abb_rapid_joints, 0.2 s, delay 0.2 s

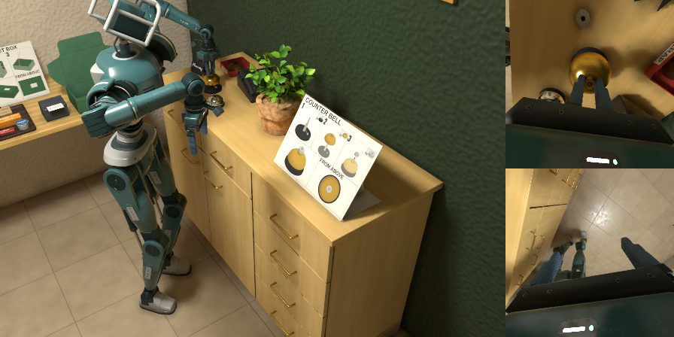R joints 141 62 -122 106 -65 98 -140, 399 -318 281, 0 0 -100, 0 -100 0, 110. L joints 49 128 -75 123 -79 60 143, 189 523 91, 2 0 -100, 55 84 1, 20. Torso joints 496. Base. Camera 877 -1624 1223, -18 77 -61, 98 20 -3
T_ROB_R: MoveAbsJ [141.0,61.7,-121.9,106.4,-64.7,97.7,-140.2], vmax, fine, tool0;
T_ROB_R: g_MoveTo 110.0;
T_ROB_L: MoveAbsJ [48.5,127.6,-74.8,123.2,-78.6,60.4,142.8], vmax, fine, tool0;
T_ROB_L: g_MoveTo 19.7;
Set_torso [496.1];
Set_base [0.0,0.0,0.0];

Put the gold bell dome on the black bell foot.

T_ROB_L: MoveAbsJ [48.0,126.8,-76.1,123.1,-79.7,58.7,143.3], vmax, fine, tool0;
T_ROB_L: g_MoveTo 0.1;
